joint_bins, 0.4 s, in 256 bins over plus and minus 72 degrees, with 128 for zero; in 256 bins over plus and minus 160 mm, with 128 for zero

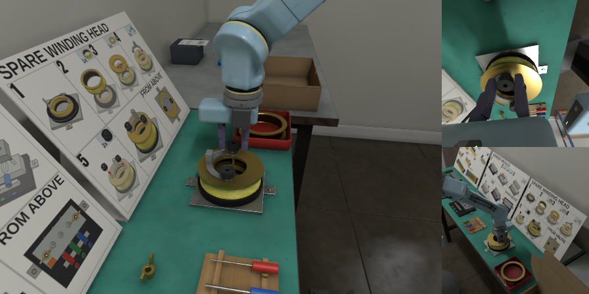R joints 74 44 42 107 -55 53 -116, 408 -352 857, -1 1 -100, -100 -3 1, 31. Torso joints 472. Camera 370 122 1171, 13 -82 -56, -99 -16 -1

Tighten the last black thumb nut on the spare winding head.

126 128 126 128 130 126 148 1 129
